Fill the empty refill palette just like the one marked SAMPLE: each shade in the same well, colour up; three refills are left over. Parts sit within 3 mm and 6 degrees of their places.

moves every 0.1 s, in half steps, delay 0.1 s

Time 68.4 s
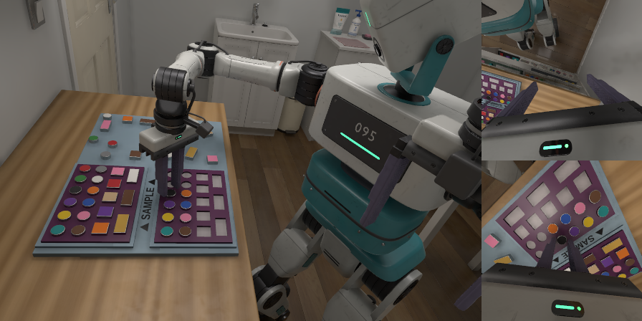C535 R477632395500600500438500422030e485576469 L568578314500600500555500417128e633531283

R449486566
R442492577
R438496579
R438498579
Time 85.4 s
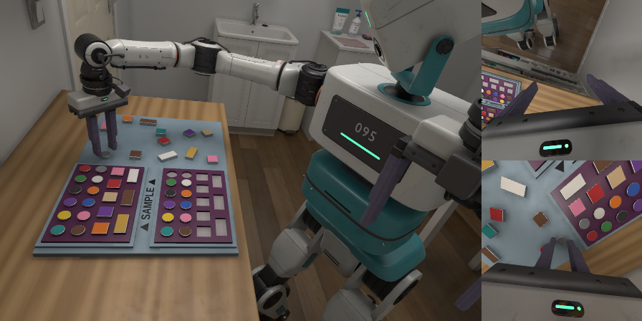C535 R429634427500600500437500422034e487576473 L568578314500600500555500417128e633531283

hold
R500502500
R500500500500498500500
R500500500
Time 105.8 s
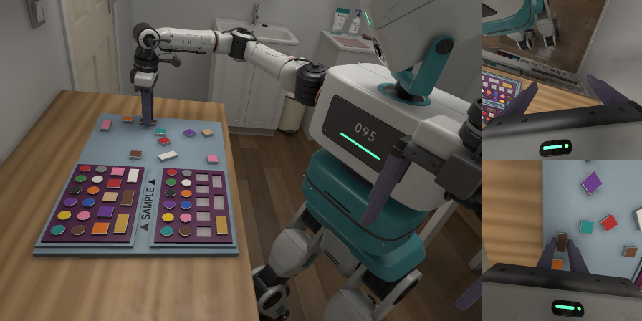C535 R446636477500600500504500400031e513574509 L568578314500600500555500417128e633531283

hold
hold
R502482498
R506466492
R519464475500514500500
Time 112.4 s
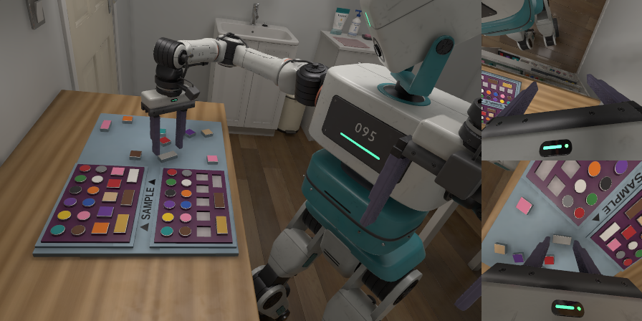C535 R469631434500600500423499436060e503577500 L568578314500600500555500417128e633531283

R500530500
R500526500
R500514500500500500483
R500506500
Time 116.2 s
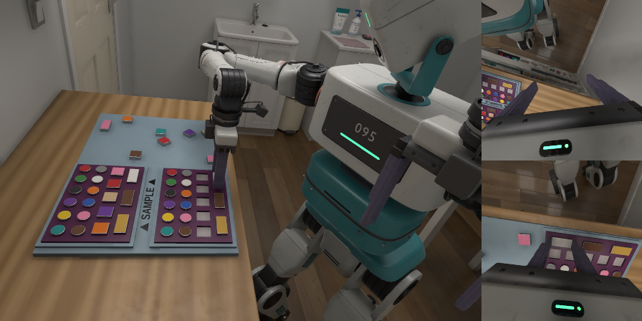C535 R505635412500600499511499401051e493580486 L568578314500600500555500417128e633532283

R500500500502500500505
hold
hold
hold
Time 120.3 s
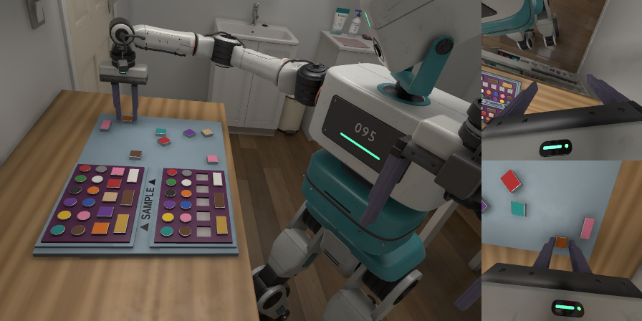C535 R429635477500600500401500487038e501577497 L568578314500600500555500417128e633531283

hold
hold
R500500500500498500500
hold
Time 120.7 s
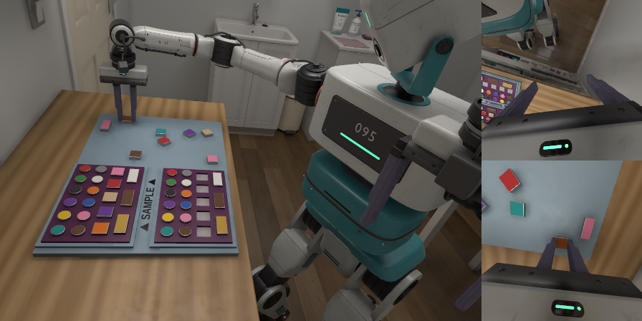C535 R429636477500600500401500486029e501577498 L568578314500600500555500417128e633531283

hold
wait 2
R502482498
R508466490500498500500
R521464469500488502500
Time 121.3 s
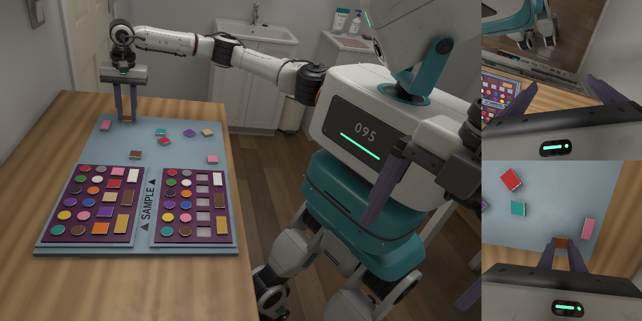C535 R429635477500600500401500486029e501577498 L568578314500600500555500417128e633531283

R534470448500474500500
R547480430500468500500
R554492417500466498500
R558498413500466498500
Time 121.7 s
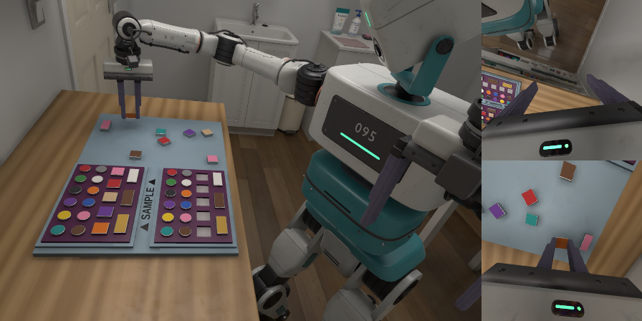C535 R436628467499600500405499470029e502576500 L568578314500600500555500417128e633531283

R556496413498466498500
R558496413498466498500
R558498411500466498500
R558498411500466498500
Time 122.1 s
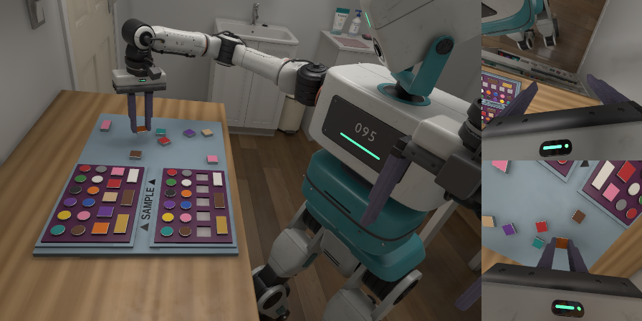C535 R448628448499600500415499447029e502576499 L568578314500600500555500417128e633531283

R558498411498466498500
R556500413498466498500
R556500413500466498500e472502461
R558500413500466500500e470500451
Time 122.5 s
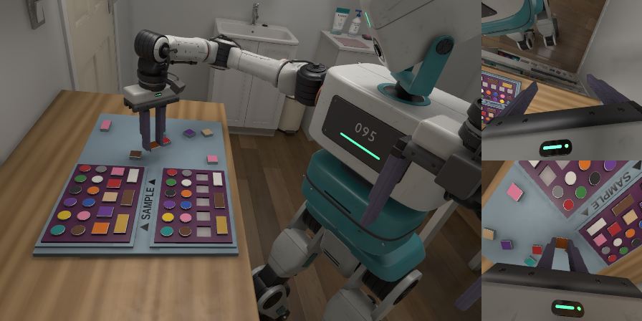C535 R459627431500600500430500429029e497578492 L568578314500600500555500417128e633531283

R558500413500466500500e469504447
R556502415498466498500e469502439
R556502413498466498500e471502437
R556500413498466500500e473508429
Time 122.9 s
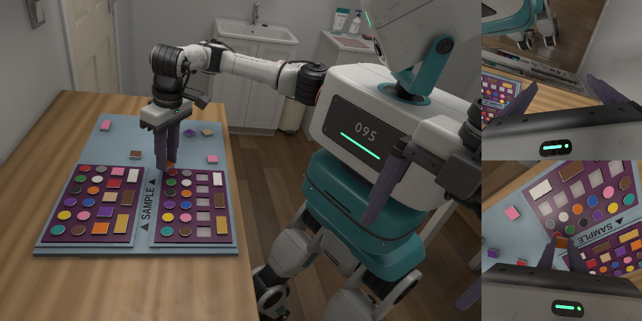C535 R473628410500600500453500412029e490578481 L568578314500600500555500417128e633532283

R558502413500466500500e474504421
R558504413500466500500e478488419
R556502413498466500500e482482421
R556502413498468498500 Le500504500
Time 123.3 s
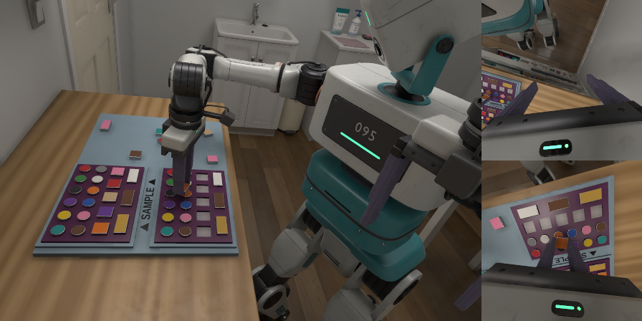C535 R486628391500600501478500403029e484578463 L568578314500600500555500417128e633531283

R556504415500468498500
R547508426498468500500
R537516444498470500500
R522518467498480500500
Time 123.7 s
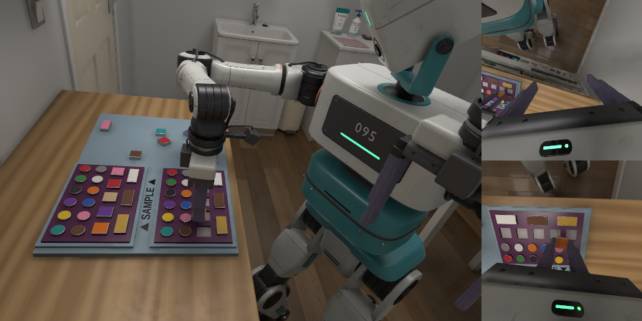C535 R498629373500600501502501400029e483576445 L568578314500600500555500417128e632531283

R509520486
R504514496500498500500
hold
hold
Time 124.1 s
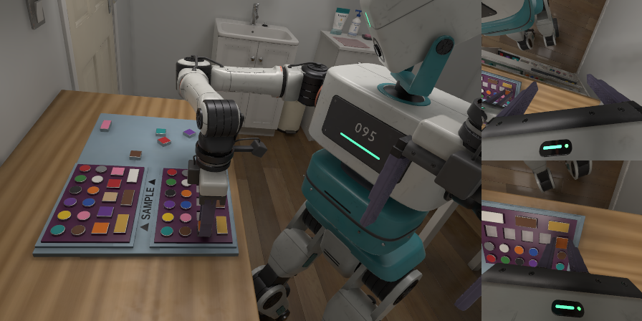C535 R501633368500600500511500401029e483578440 L568578314500600500555500417128e632532283

hold
R498508500
R498514500
R500512500
hold
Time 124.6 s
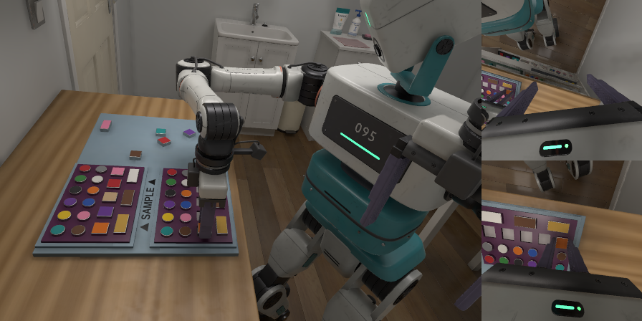C535 R501634368500600500511500401029e483579440 L568578314500600500555500417128e632532283

hold
hold
R500500500500500498510
R500498500500500498505
hold
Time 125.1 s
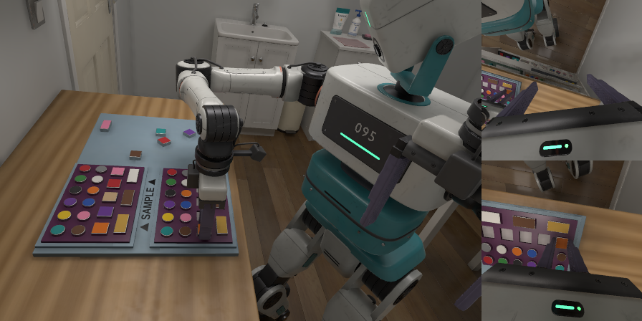C535 R501635368500600500511500401029e483579440 L568578314500600500555500417128e632532283

hold
R500500500
hold
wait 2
R500484500
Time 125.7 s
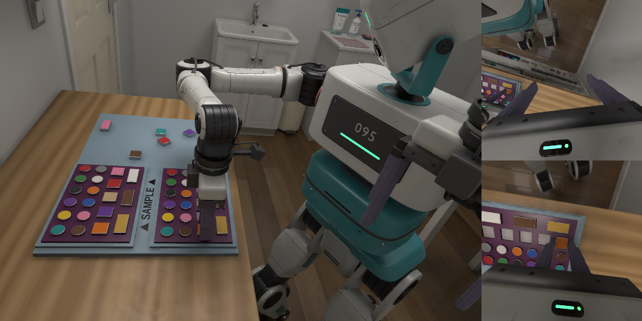C535 R501635368500600500511500401034e483579440 L568578314500600500555500417128e633532283

R498468506500500500504
R494468532500508502500
R487478563500518500500e497484562
R482488589500522500500e498482594
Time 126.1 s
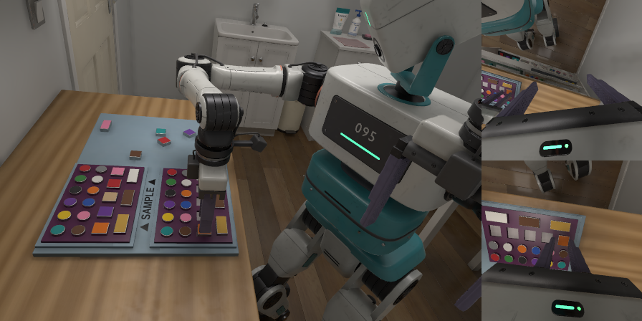C535 R500630371500600500509500400038e483577443 L568578314500600500555500417128e633532283

R479492603500524500500e509486610
R479496607500524500500e518496615
R477496607500522498500e529498613
R477498609502522498500
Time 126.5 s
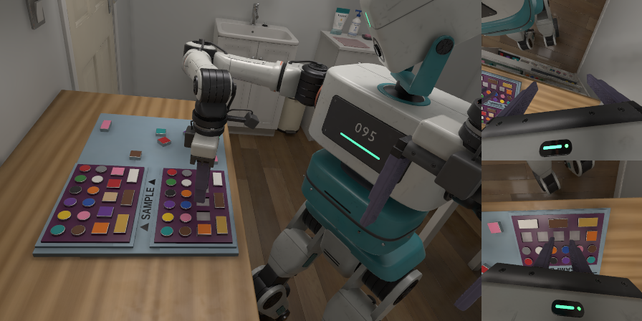C535 R496628392499600499492499400038e485574466 L568578314500600500555500417128e633532283

R477498609502524500500
R477498609502524500500
R477500609502522500500
R479502607502522500500
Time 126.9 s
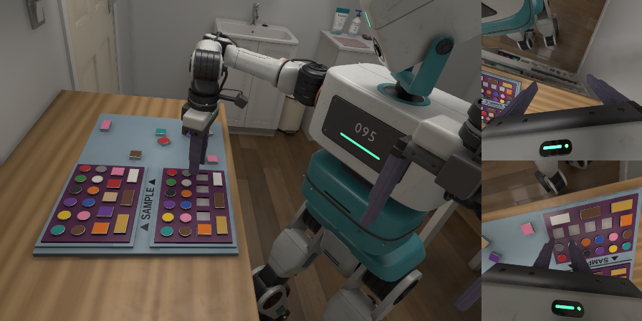C535 R491627413499600499476499403038e495574490 L568578314500600500555500417128e633532283

R479502607502524500500
R477502607502524498500
R477504609502522500500
R477504609502522500500
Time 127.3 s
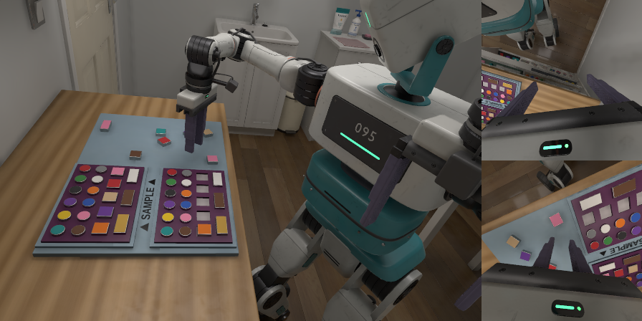C535 R486628439500600499458499409038e513574509 L568578314500600500555500417128e633532283

R477506605502524500500
R480510589502522500500
R485512571502518500500
R490510547502512500500
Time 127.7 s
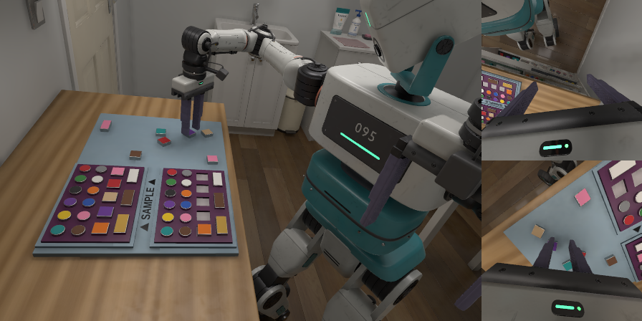C535 R482629460500600499444499417038e529572519 L568578314500600500555500417128e633532283

R495510524
R496506510500502502500
hold
hold
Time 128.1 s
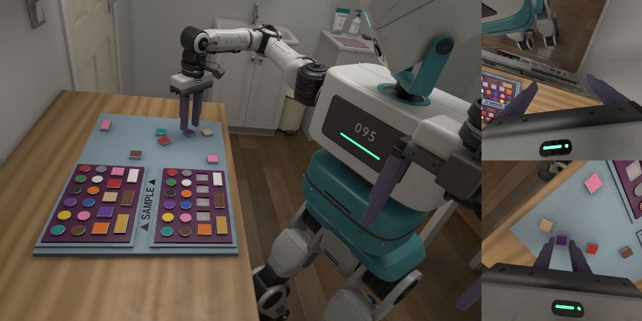C535 R480631468500600500438500421038e534571521 L568578314500600500555500417128e633532283

hold
R500516498
R500528498500498500500
R500526500e502506502
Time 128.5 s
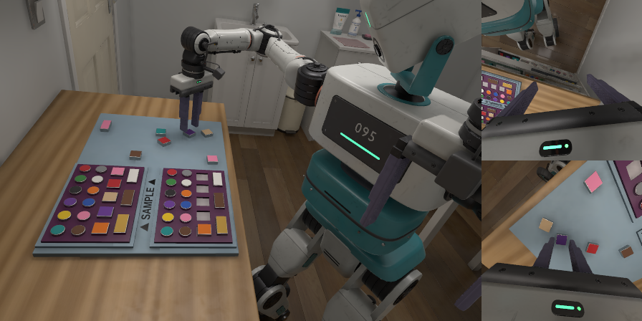C535 R480631468499600500438499421038e534571521 L568578314500600500555500417128e632532283

R500516500500498500483
hold
hold
hold
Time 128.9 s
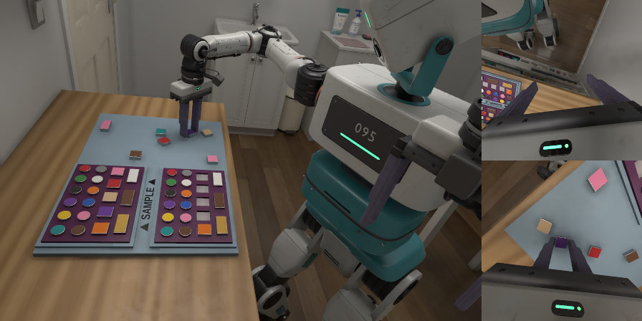C535 R480636468500600500439500420038e534571521 L568578314500600500555500417128e632532283

hold
hold
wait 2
R502482496
R503466488500498500500
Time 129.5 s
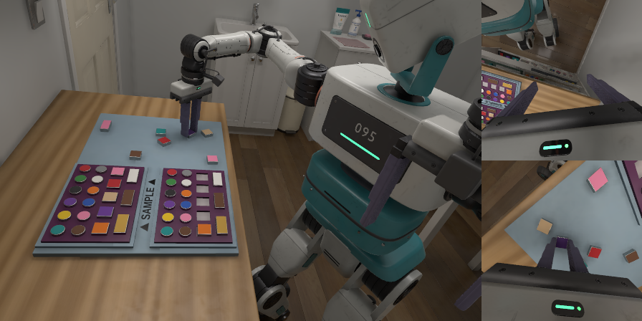C535 R480636468500600500439500420029e534571521 L568578314500600500555500417128e632532283

R508464464500488500500
R513470435500480500500
R518480411500476500500
R521490397500476500500
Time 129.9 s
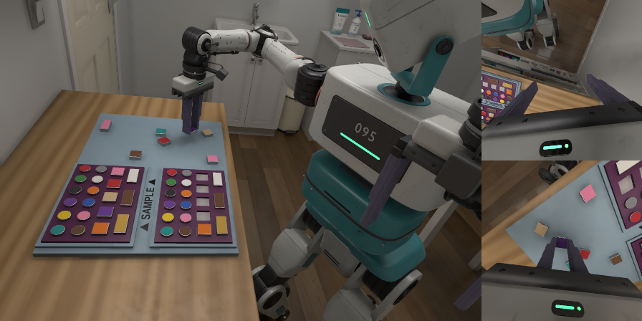C535 R481630463500600500444499417029e529572519 L568578314500600500555500417128e632532283

R525494391500474498500
R525496391500474498500
R523498393498476500500
R523500393498476500500e420504422
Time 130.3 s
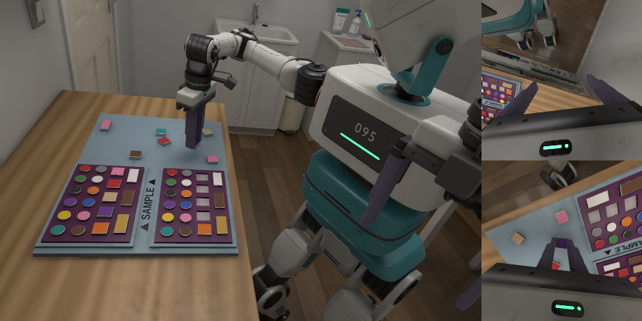C535 R486628440500600500461500408029e510574507 L568578314500600500555500417128e632532283

R525500391498474500500e424502410
R523500391498474500500e431502401
R523502393498476500500e441504397
R523502393498476500500e449500392
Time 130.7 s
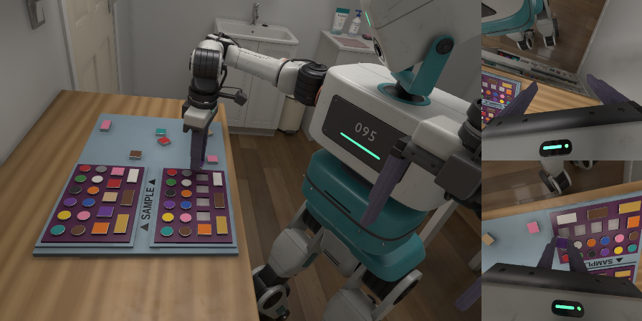C535 R492628414500600500482500402029e493575487 L568578314500600500555500417128e632532283

R523506393498474500500
R523506395498474500500
R520510409498476500500
R515514429498480500500
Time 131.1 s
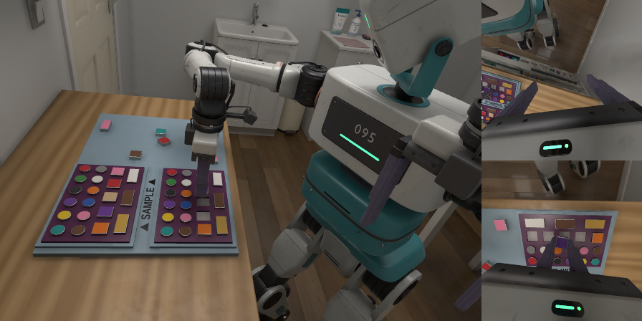C535 R496628393500600500498500400029e484576463 L568578314500600500555500417128e632532283

R510520457498486500500
R505522482
R500514494
R500504500500498500500
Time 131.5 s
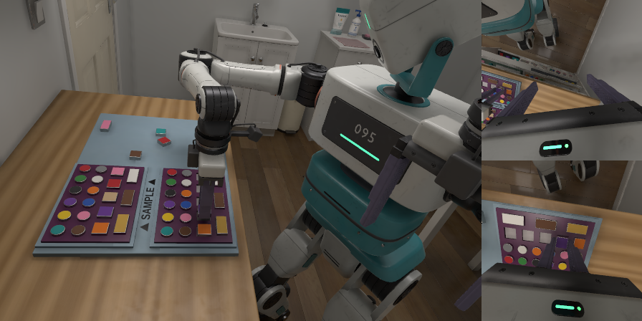C535 R499632380500600500511500401029e483578452 L568578314500600500555500417128e632532283

hold
R500500500500500500500
hold
R500508500
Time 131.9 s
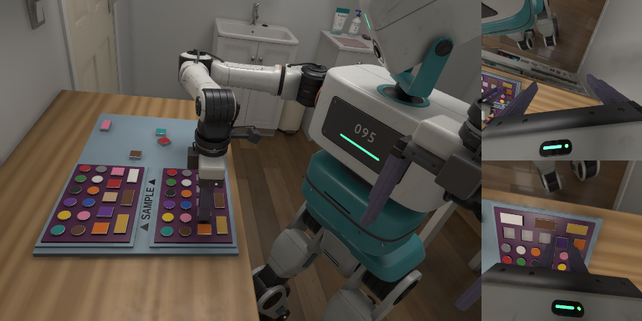C535 R499633380500600500512500401029e483578452 L568578314500600500555500417128e632532283

R500514500
R500512500
hold
hold
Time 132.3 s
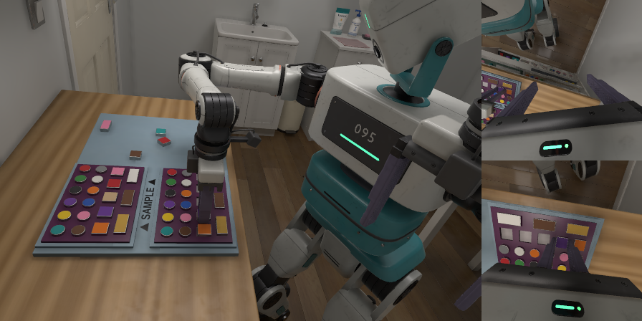C535 R499635380500600500512500401029e483579452 L568578314500600500555500417128e632532283

R500500500500500500510
R500500500500500500505
hold
hold
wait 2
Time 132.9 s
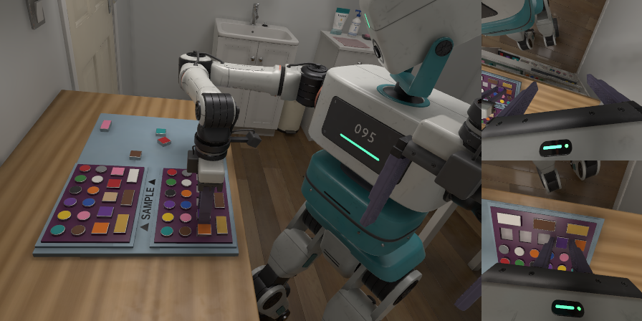C535 R499635380500600500512500401039e483579452 L568578314500600500555500417128e632532283

hold
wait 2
R500482500
R500468506500502500504
R497468530500514500500
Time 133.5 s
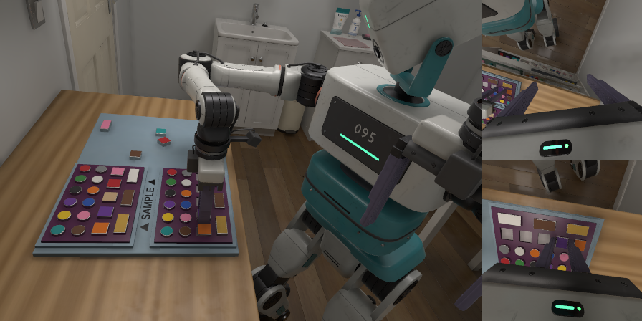C535 R499634380500600500512500401034e483578452 L568578314500600500555500417128e632532283

R497478558500526500500
R494486582500530500500
R494492594500530500500
R495496598500532498500
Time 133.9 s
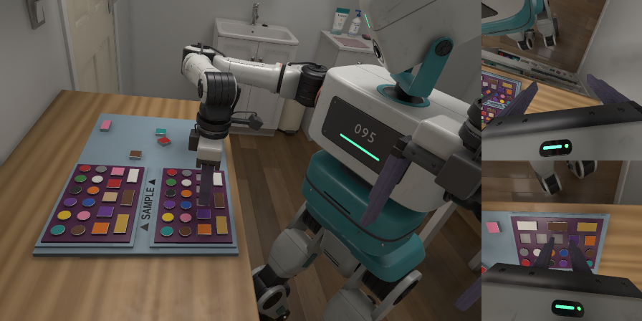C535 R498628391499600499496499400038e484576463 L568578314500600500555500417128e632532283

R495496600502532498500
R495498600502532500500
R495498600502532500500e559490601
R495498600502532498500e571486599
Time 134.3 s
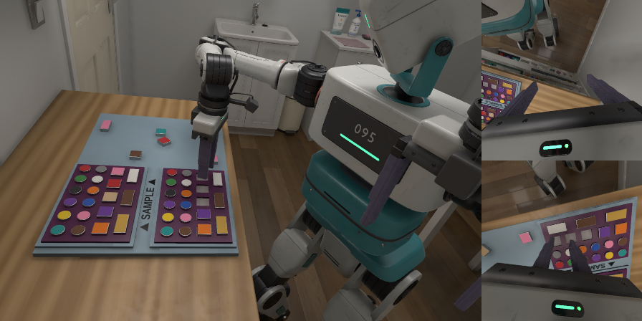C535 R497628410500600499475499403038e493576487 L568578314500600500555500417128e632532283

R495500600502532498500
R495502600502532500500
R493502598502532500500
R495502598502532500500
